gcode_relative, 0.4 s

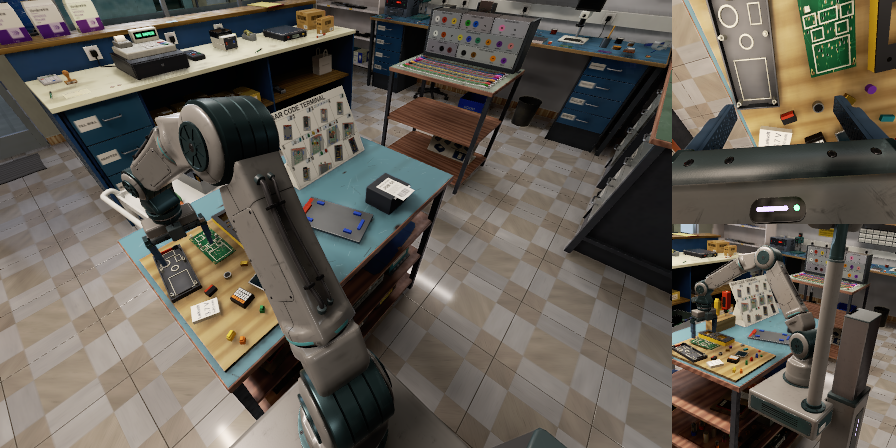R 604 38 128, 0 0 -100, -10 -100 0, 110. Base. Camera -18 93 703, 51 -49 -70, -69 -72 0

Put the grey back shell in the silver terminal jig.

G91 G1 X45.9 Y40.9 Z-29.7 A0.1 B0.0 C-0.3 S110.0
